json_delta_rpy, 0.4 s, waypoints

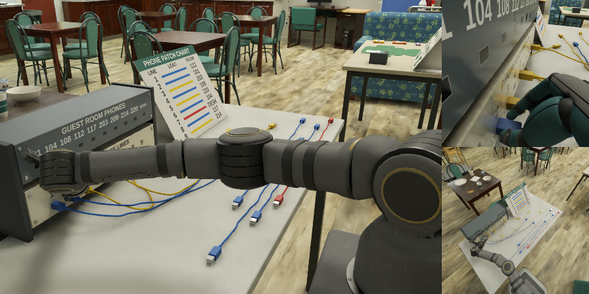R 721 -79 882, 65 -9 -75, -14 -99 0, 6, tips 8 27 104, 13 53 106, 5 38 52. Base. Camera 116 479 1312, 37 -84 -39, -91 -41 0

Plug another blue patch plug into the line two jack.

{"arm": {"position": {"x": -40.4, "y": -0.7, "z": 37.0}, "rotation": {"roll": 0.0, "pitch": -0.1, "yaw": 0.0}, "grip": 0.17, "thumb": {"thumb_x": 2.5, "thumb_y": -5.9, "thumb_z": -0.1}, "index": {"index_x": 0.1, "index_y": 5.3, "index_z": -0.1}, "middle": {"middle_x": 0.0, "middle_y": 0.0, "middle_z": 2.0}}, "base": {"forward": -0.2, "left": 0.2, "turn_left": 0.0}}
